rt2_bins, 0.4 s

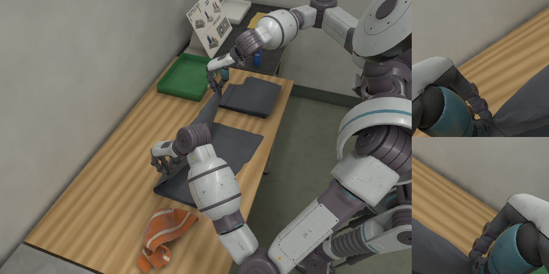R 664 -210 241, 1 0 -100, 100 -1 1, 0, tips 20 51 152, 32 64 155, 4 63 153. L 705 214 154, 1 0 -100, -100 1 -1, 0, tips 23 -49 152, 33 -68 155, 7 -64 153. Base. Camera 275 949 1136, 25 -67 -70, -94 -35 0

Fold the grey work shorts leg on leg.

0 92 128 102 128 128 128 255 128 128 128 128 128 128 128 128 128 106 128 114 128 128 128 255 128 128 128 128 128 128 128 128 128 128 128 128
